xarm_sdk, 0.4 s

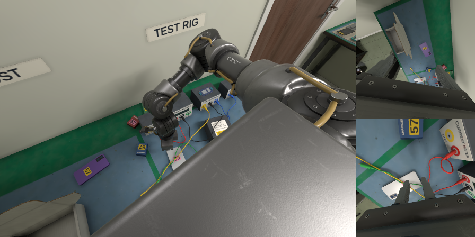R 375 -192 90, 6 -2 -100, 85 -52 6, 31. L 480 279 481, 0 0 -100, 76 -65 0, 110. Base. Camera 106 -43 771, 43 -34 -84, -62 -79 0
right.set_servo_cartesian([375.0, -192.1, 89.7, 176.8, -0.9, 58.5])
right.set_gripper_position(237)
left.set_servo_cartesian([480.2, 279.4, 480.9, 179.9, 0.0, 49.4])
left.set_gripper_position(850)
base.move(0.0, 0.0, 0.0)

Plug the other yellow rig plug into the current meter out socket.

right.set_servo_cartesian([328.0, -86.5, 87.4, 179.1, 0.3, 80.1])
right.set_gripper_position(260)
left.set_servo_cartesian([480.1, 279.9, 481.0, 179.9, 0.0, 49.4])
